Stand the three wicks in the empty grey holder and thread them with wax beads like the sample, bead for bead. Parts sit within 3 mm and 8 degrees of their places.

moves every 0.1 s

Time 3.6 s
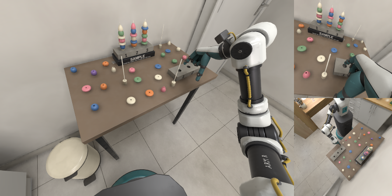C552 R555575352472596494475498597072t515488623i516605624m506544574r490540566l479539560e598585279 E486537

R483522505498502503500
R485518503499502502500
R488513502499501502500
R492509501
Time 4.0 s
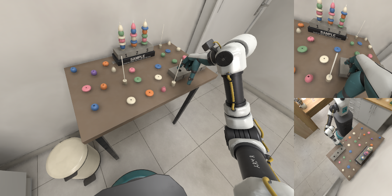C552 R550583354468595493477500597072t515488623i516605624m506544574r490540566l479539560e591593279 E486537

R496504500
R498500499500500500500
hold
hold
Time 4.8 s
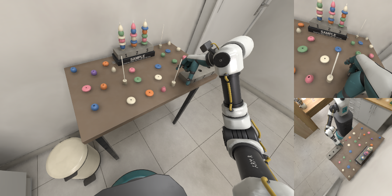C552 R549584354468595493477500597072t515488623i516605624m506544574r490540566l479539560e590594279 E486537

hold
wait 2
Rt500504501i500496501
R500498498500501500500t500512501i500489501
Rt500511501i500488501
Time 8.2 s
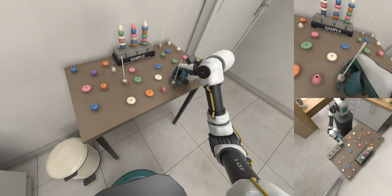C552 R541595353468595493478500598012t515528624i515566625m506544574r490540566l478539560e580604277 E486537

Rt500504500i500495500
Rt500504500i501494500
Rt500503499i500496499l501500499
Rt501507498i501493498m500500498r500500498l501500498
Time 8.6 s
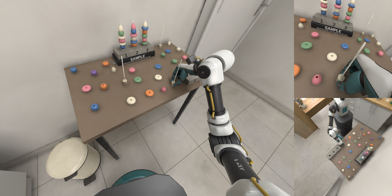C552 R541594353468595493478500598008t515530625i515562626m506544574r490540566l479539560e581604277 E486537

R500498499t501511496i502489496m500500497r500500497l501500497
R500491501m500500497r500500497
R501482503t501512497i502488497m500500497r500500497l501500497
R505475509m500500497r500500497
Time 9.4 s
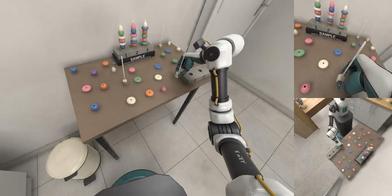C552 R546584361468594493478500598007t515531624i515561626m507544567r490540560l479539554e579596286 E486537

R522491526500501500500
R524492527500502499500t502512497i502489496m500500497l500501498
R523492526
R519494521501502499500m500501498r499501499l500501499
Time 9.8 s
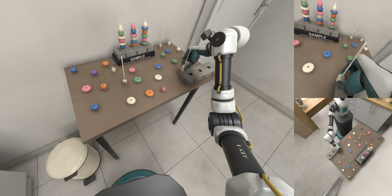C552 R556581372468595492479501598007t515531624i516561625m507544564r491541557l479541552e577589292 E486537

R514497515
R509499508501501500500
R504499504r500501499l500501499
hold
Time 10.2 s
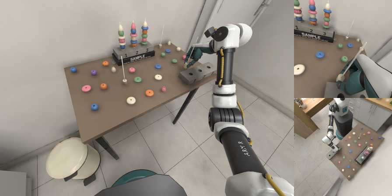C552 R560581376468595493481500598007t515531624i516561625m507545563r490542557l478542551e577586294 E486537

hold
hold
R508495494500501500500
R517492489
R528493485500502500500
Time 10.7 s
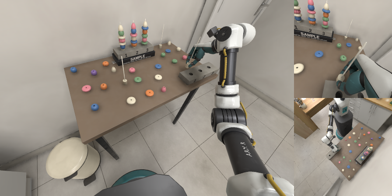C552 R563580375468595494481500598007t515531624i516561625m507545563r490542556l478542551e580585292 E486537

R530497483500502500500
R527501486500502500500
R520503489
R511503494500501500500
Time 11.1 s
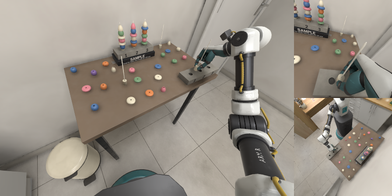C552 R574581370468595495484500599007t515531624i516561625m507545563r490542556l478542551e592584285 E486537

R505501496
hold
hold
hold
R493499498
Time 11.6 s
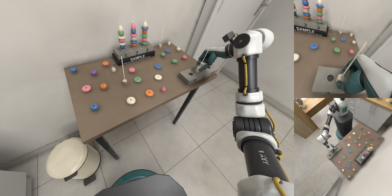C552 R575581369468595495484500599007t515531624i516561625m507545563r490542556l478542551e594584283 E486537

R486501497
R482502496
R483503496
R487505497
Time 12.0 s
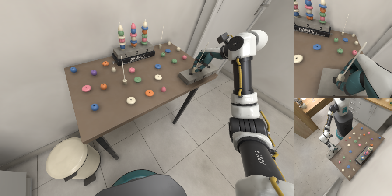C552 R570583368468595495484500599007t515531624i516561625m507545563r490542556l478542551e592586283 E486537

R492507498
R497507498
R499507498
R500506499
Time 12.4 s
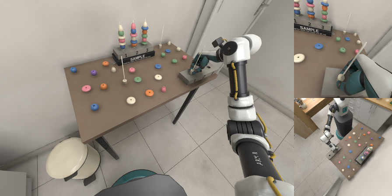C552 R568586368468595495484500599007t515531624i516561625m507545563r490542556l478542551e591589282 E486537

R500505499
R500505499
hold
R499499499
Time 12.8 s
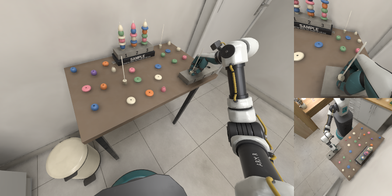C552 R568589368468595495484500599007t515531624i516561625m507545563r490542556l478542551e592590281 E486537

hold
hold
Rt501506499i500494499
Rt499500500i500499500
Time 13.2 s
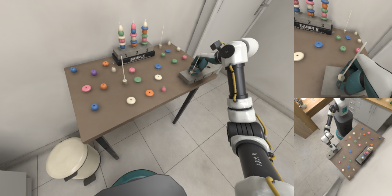C552 R568589368468595495484500599008t515531624i515562626m507545563r490542556l478542551e592590281 E486537

Rt500498500i500502500
Rt500496500i500504500
Rt501496500i500505500
Rm500500501
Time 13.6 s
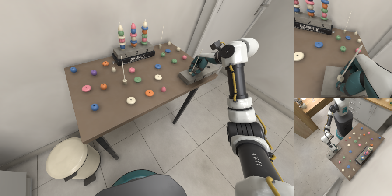C552 R568589368468595495484500599013t515527625i515566626m507545563r490542556l478542551e592590281 E486537

Rt500499500m500501503r500498503l500499501
Rm500500506r500498506l501498505
Rm500499505r500499505l500498504
Rr500500503l501498506
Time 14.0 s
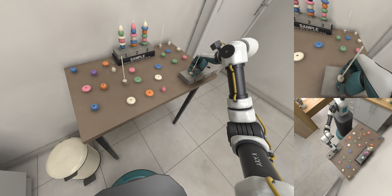C552 R568589368468595495484500599016t515526625i515568626m507545567r490540560l478540554e592590281 E486537

R502496500500501500500t500498500i500502500m500498505r500500502
R506491503500503500500r500500502l501499504
R512488510500506501500t500495500i500504500r500500502
R518487518500509501500m499501502r500500502
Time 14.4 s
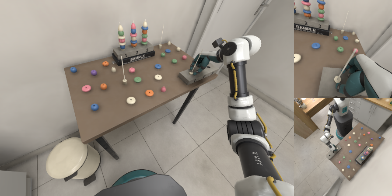C552 R569587369468595496487500599017t515524625i515570626m507543573r490540563l479539559e591588283 E486537

R517488525500512502500r500500502
R508487528500514503500m500501501r500500502
R495484531501516504500
R482480534501518504500
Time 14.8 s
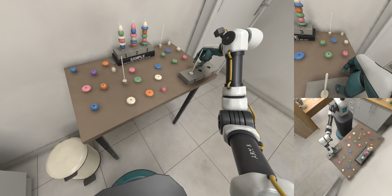C552 R574582382463593502506501600022t515521625i515573626m506544574r490540566l479539560e582584292 E486537

R472477535501519505500
R465476534502520505500
R464476530502519504500
R465478526502518503500
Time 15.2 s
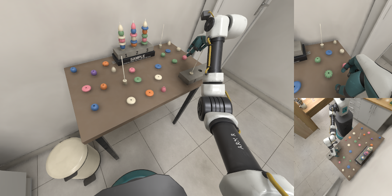C552 R563574396459590513532501595022t515521625i515573626m506544574r490540566l479539560e563579302 E486537

R470481521502516503500
R477486516502512502500
R485490510501508501500
R492493504
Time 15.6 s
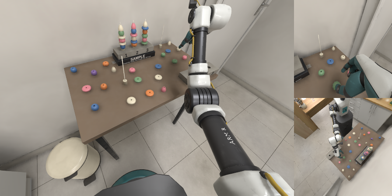C552 R554568403459589521546500589022t515521625i515573626m506544574r490540566l479539560e551573307 E486537

R496496501
hold
hold
hold
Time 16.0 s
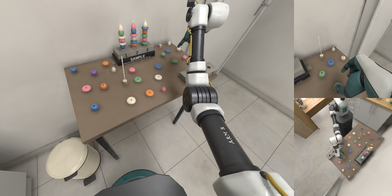C552 R553568404459588522548500588022t515521625i515573626m506544574r490540566l479539560e550572307 E486537

R499498498 B503498501
B510493505
B520486510
B529480514
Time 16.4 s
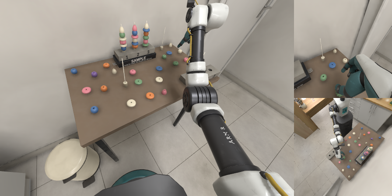C552 R553567405459588523548500588022t515521625i515573626m506544574r490540566l479539560e550573306 E486537

B535476516
R500499500500501500500 B536475517
B534476516
B528481514
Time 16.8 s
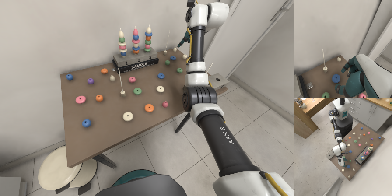C552 R553568404459588523549500587022t515521625i515573626m506544574r490540566l479539560e549572304 E486537

B519487509
B509494504
hold
hold
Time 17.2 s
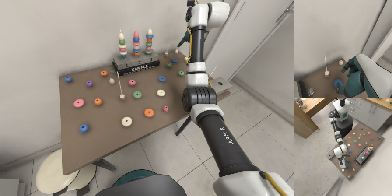C552 R552567403459588523549500587022t515521625i515573626m506544574r490540566l479539560e549573307 E486537

hold
hold
hold
hold
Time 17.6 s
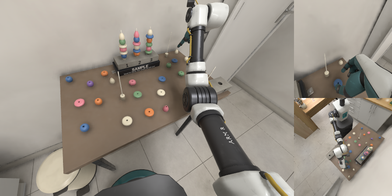C552 R553568404459588523549500587022t515521625i515573626m506544574r490540566l479539560e550573307 E486537

hold
hold
hold
hold
R497504504500502500500
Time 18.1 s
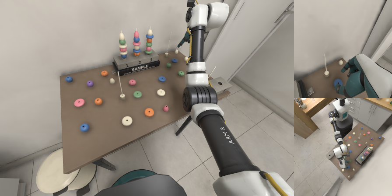C552 R553568404459588523549500587022t515521625i515573626m506544574r490540566l479539560e550573307 E486537

R494510510501505501500
R490518517501508502500
R488523520502510502500
R488525520502511502500
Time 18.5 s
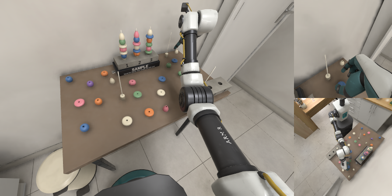C552 R550574410460587527557500582022t515521625i515573626m506544574r490540566l479539560e545573307 E486537

R489523516502510501500
R492517512502508501500
R493510507501505501500
R496505503501503501500
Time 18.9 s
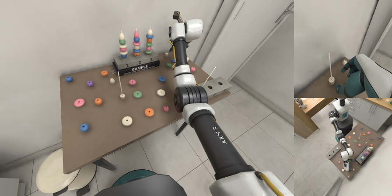C552 R547582416461586533566500575022t515521625i515573626m506544574r490540566l479539560e541573307 E486537

R498501501
R499500499500501500500
hold
hold
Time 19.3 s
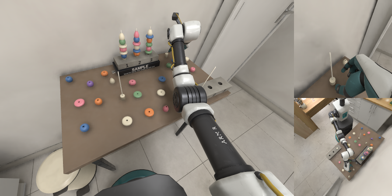C552 R546583417462586534567500574022t515521625i515573626m506544574r490540566l479539560e540573307 E486537

hold
hold
hold
R500497498
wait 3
R495505503
R490512508
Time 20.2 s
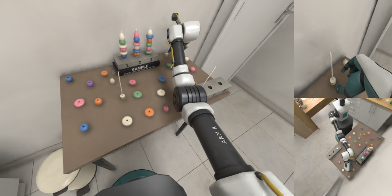C552 R546585418461586534567501574022t515521625i515573626m506544574r490540566l479539560e540572307 E486537

R486518510
R488518509
R491518506
R494514503t500502500i500497499
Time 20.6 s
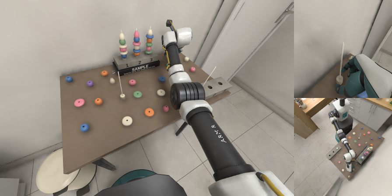C552 R542593422461586534567501574022t515521625i515572626m506544574r490540566l479539560e537569308 E486537

R498507500t500506499i500492498m500500499r500500499l500501499
R499502498t500501500i500498500m499500500r500500501l500501500
R500500498t500504499i500496499r500500499
Rt500499500i500502500m500500501r500500501l500500501
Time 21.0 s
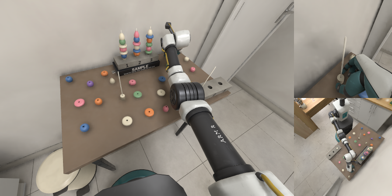C552 R541595423462586534567500574016t515525624i516567625m506544574r490540566l479540559e537569308 E486537

hold
hold
Rt500504501i499498501
Rt500504500
Rt500505500i500496500
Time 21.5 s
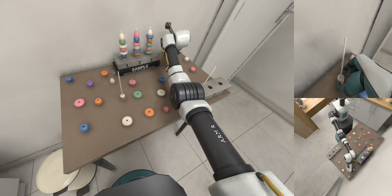C552 R541595423462586534567500574014t515526625i515568626m506544575r490540566l479539560e537569308 E486537

Rt500505500i501494500
Ri501494500
Rt500504500i500495500
Rt500502499i500498499
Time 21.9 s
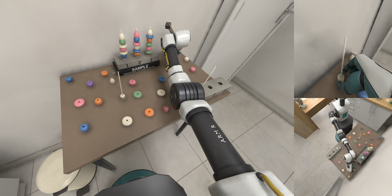C552 R541594423462586534567500574008t515530625i516563626m506544575r490540566l479539560e537569308 E486537

Rt500506498i500494498m500500498r500500498l500500499
Rt500510497i501490497m500500497r500500497l501500497
Rt501512497i502489497
R502493497500500499500i502489497m500500497r500500497l501500497
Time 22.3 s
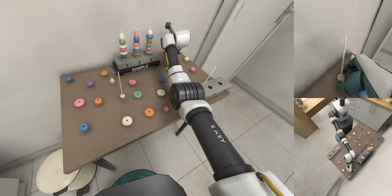C552 R541595423462586534567500574007t515531624i515562625m506544572r490540564l479539558e537569308 E486537

R507486496m500500497r500500497l500500497
R517476495499501498500m500500497r500500497
R529471493497501497500m500500497r500500497l500500498
R538467491497501496500m500500497r500500497l500501498
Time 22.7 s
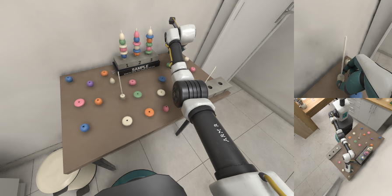C552 R548587421464587533568500574007t515531624i516562625m507544569r490540560l479539555e540566309 E486537

R544466490497501496500
R546466489497500496500m500500497r500501498l500501498
R546466488497500496500
R547468486497500497500
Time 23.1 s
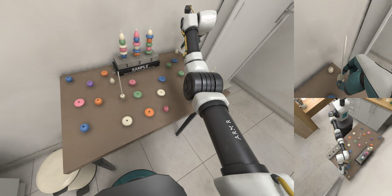C552 R566575418469590529568500573007t515531624i516562625m507544565r490541558l479541552e548558310 E486537

R548469485498500498500m500501498r499501499l500501499
R550472484
R550476483
R552482481501501501500m500500499r500501499
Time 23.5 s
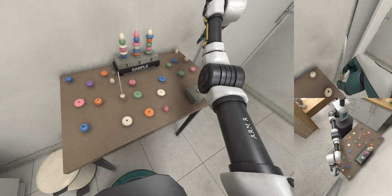C552 R583566413470591528568500573007t515531624i516562625m507545563r490541557l478542551e558550309 E486537

R553489480502502502500
R554497478503503503500
R553504477504504503500
R549508475504505503500
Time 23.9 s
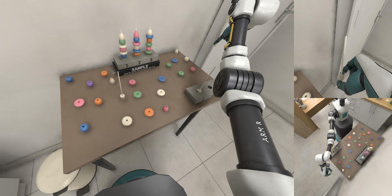C552 R607563405468589532571500571007t515531624i516562625m507545563r490542556l478542551e571554306 E486537

R544509476504505504500
R535506478503504503500
R526504482502503502500
R515501488502502501500
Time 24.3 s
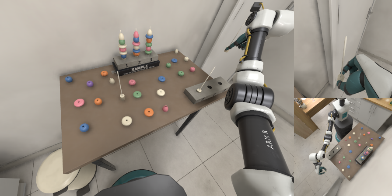C552 R621567397467586538574500567007t515531624i516562625m507545563r490542556l478542551e582562300 E486537

R508500493501502501500
R503499496
hold
hold
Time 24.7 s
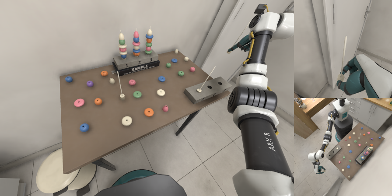C552 R624567396467586539576500565007t515531624i516562625m507545563r490542556l478542551e585563298 E486537

hold
hold
hold
R498498498
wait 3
B500501500
B497506500
B491516500
